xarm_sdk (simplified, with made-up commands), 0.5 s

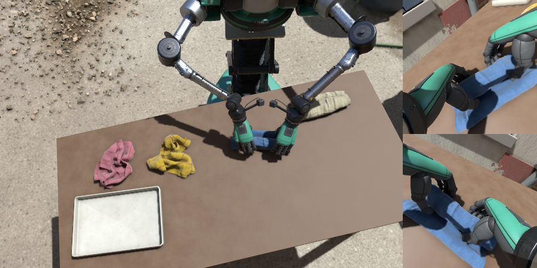R 582 -41 827, -3 28 -96, 99 10 0, 52, tips 15 13 125, 21 80 126, 4 80 125, -13 81 122, -27 83 109. L 591 55 825, -7 -24 -97, -97 24 1, 53, tips 15 -13 124, 21 -80 126, 4 -81 126, -13 -81 121, -28 -83 109. Base. Camera 1152 -166 2154, -42 -7 -91, 0 100 -7
right.set_servo_cartesian([582.1, -41.2, 827.5, -180.0, -16.1, 96.0])
right.set_gripper_position(461)
right.move_thumb(14.8, 13.0, 124.7)
right.move_index(21.3, 80.1, 125.6)
right.move_middle(4.1, 80.1, 125.2)
right.move_ring(-12.7, 80.8, 121.5)
right.move_little(-27.5, 82.7, 108.9)
left.set_servo_cartesian([591.4, 55.1, 825.4, 179.3, -14.2, -103.7])
left.set_gripper_position(466)
left.move_thumb(14.7, -12.8, 124.4)
left.move_index(20.9, -80.2, 125.6)
left.move_middle(3.7, -80.7, 125.7)
left.move_ring(-13.0, -80.9, 121.4)
left.move_little(-27.9, -82.8, 109.1)
base.move(0.0, 0.0, 0.0)

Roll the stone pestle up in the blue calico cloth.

right.set_servo_cartesian([582.5, -41.2, 827.8, -175.8, -16.4, 92.3])
right.set_gripper_position(343)
right.move_thumb(14.8, 20.5, 124.7)
right.move_index(21.3, 72.2, 125.6)
right.move_middle(4.1, 72.7, 125.2)
right.move_ring(-12.7, 73.5, 121.5)
right.move_little(-27.5, 73.6, 108.9)
left.set_servo_cartesian([597.6, 54.5, 825.5, 175.2, -14.9, -105.2])
left.set_gripper_position(348)
left.move_thumb(14.7, -19.4, 124.4)
left.move_index(21.0, -72.7, 125.7)
left.move_middle(3.7, -71.9, 125.7)
left.move_ring(-13.0, -73.5, 121.4)
left.move_little(-27.8, -75.2, 109.1)
base.move(0.1, 0.0, 0.0)
